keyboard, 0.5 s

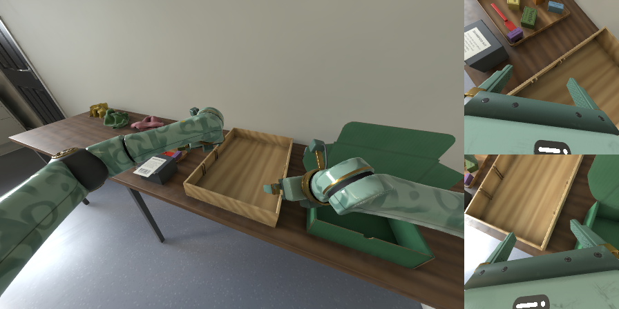R 156 335 302, -13 73 67, 98 1 18, 110. L -113 338 510, -24 75 62, 94 1 35, 110. Base. Head 8 37. Camera 505, 0 60 80, 100 0 0

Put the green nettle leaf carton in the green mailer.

R> a1 B 25 108 4.3
